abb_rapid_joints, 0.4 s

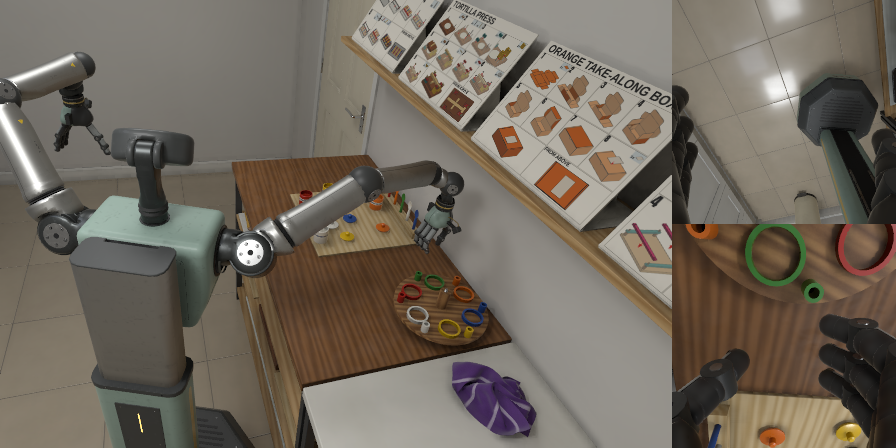R joints -45 134 -21 45 -45 73 -37, 442 -764 165, -2 4 -100, -58 81 5, 50, tips 0 -35 145, 23 33 146, 0 33 147, -23 33 146. L joints -18 147 21 88 -83 53 -158, 490 412 320, 0 0 -100, 0 -100 0, 126, tips 0 76 145, 23 -74 147, 0 -74 147, -23 -74 147. Torso joints 686. Base. Camera -844 -427 1104, 82 -1 -58, 8 -99 12
T_ROB_R: MoveAbsJ [-45.3,134.0,-21.3,44.5,-44.9,73.4,-37.1], vmax, fine, tool0;
T_ROB_R: g_MoveTo 50.5;
T_ROB_R: Set_thumb [0.0,-34.8,144.8];
T_ROB_R: Set_index [23.0,33.4,146.5];
T_ROB_R: Set_middle [0.0,33.4,146.6];
T_ROB_R: Set_ring [-23.0,33.3,146.3];
T_ROB_L: MoveAbsJ [-17.9,146.5,21.2,88.0,-83.4,52.9,-158.3], vmax, fine, tool0;
T_ROB_L: g_MoveTo 126.1;
T_ROB_L: Set_thumb [0.0,75.7,144.9];
T_ROB_L: Set_index [23.0,-74.1,146.5];
T_ROB_L: Set_middle [0.0,-74.1,146.5];
T_ROB_L: Set_ring [-23.0,-74.1,146.5];
Set_torso [686.2];
Set_base [0.0,0.0,0.0];

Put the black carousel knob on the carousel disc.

T_ROB_R: MoveAbsJ [-44.9,133.9,-21.5,44.9,-45.0,73.1,-37.4], vmax, fine, tool0;
T_ROB_R: g_MoveTo 50.3;
T_ROB_R: Set_thumb [0.0,-34.4,144.8];
T_ROB_R: Set_index [23.0,33.5,146.6];
T_ROB_R: Set_middle [0.0,33.1,146.5];
T_ROB_R: Set_ring [-23.0,33.9,146.2];
T_ROB_L: MoveAbsJ [-17.5,146.4,21.2,88.4,-83.5,52.8,-158.2], vmax, fine, tool0;
Set_base [101.1,36.0,0.5];
